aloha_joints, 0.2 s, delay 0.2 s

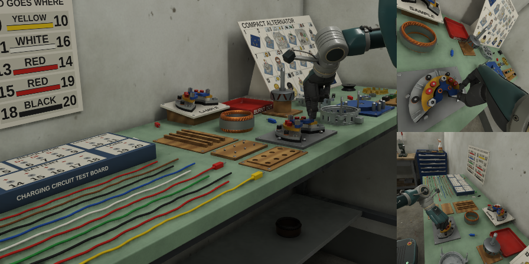R joints 29 69 -48 119 28 -84 93, 465 -342 57, 0 0 -100, 70 -71 0, 1, tips 13 35 124, 16 58 125, 7 45 63, -10 43 56, -22 42 51. Torso joints 764. Base. Camera -178 815 368, 66 -71 -27, -74 -67 -4
[0.502, 1.210, -0.839, 2.071, 0.496, -1.473, 1.616, 0.01, 0.013, 0.035, 0.124, 0.016, 0.058, 0.125, 0.007, 0.045, 0.063, -0.010, 0.043, 0.056, -0.022, 0.042, 0.051, 0.764, 0.000, 0.000, 0.000]

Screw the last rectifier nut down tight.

[0.545, 1.110, -0.836, 2.027, 0.485, -1.694, 1.773, 0.00, 0.014, 0.038, 0.123, 0.016, 0.055, 0.124, 0.007, 0.045, 0.063, -0.010, 0.044, 0.056, -0.022, 0.042, 0.050, 0.765, 0.000, 0.000, 0.000]
